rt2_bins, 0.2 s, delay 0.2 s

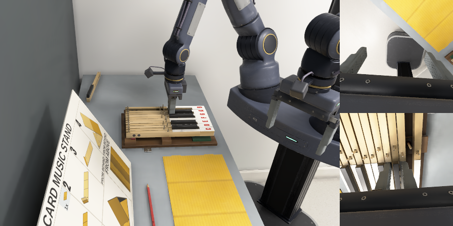R 334 -328 845, 0 0 -100, -57 -82 0, 20. L 428 145 1057, 0 0 -100, 0 -100 0, 110. Base. Camera 1021 337 1444, -60 -59 -54, -73 68 7

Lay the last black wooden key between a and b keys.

0 128 129 140 128 128 128 213 128 128 128 128 128 128 0 128 128 128
